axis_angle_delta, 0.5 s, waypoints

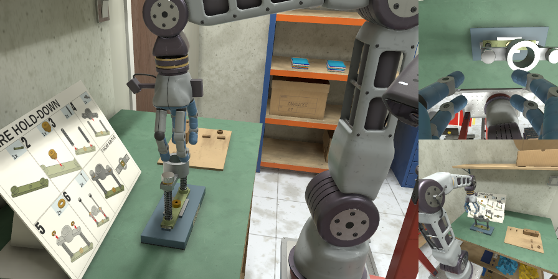R 656 60 217, -8 -1 -100, 0 -100 1, 59, tips 18 -38 146, 18 38 147, -18 37 146, -18 -38 147. Base. Camera 491 690 533, 15 -90 -42, -98 -18 3

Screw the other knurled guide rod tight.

position: -2.1 -1.9 0.8; rotation: -0.03 0.07 1.00 59.4; gripper: 6.0; thumb: 0.0 0.0 0.0; index: 0.0 0.0 0.0; middle: 0.0 0.0 0.0; ring: 0.0 0.0 0.0
base: 0.0 0.0 0.0
